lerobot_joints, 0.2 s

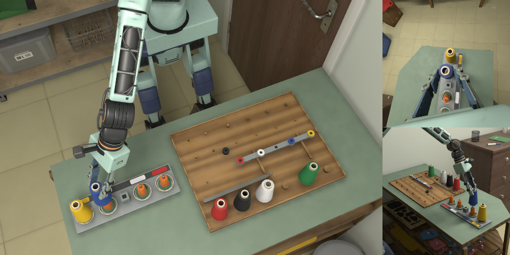R joints 25 36 -9 93 -23 31 -125, 529 -398 187, 16 -43 -89, -93 -36 1, 40. Torso joints 406. Base. Camera 993 -283 1221, -45 17 -87, 38 93 -2
{"j1.pos": 25.3, "j2.pos": 36.5, "j3.pos": -8.5, "j4.pos": 93.1, "j5.pos": -22.5, "j6.pos": 31.0, "j7.pos": -124.9, "grip.pos": 29, "t1.pos": 406.1, "forward.pos": 0.0, "left.pos": 0.0, "turn_left.pos": 0.0}

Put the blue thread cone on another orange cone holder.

{"j1.pos": 25.0, "j2.pos": 37.4, "j3.pos": -8.9, "j4.pos": 93.5, "j5.pos": -22.9, "j6.pos": 29.7, "j7.pos": -124.1, "grip.pos": 24, "t1.pos": 406.1, "forward.pos": 0.0, "left.pos": 0.0, "turn_left.pos": 0.0}
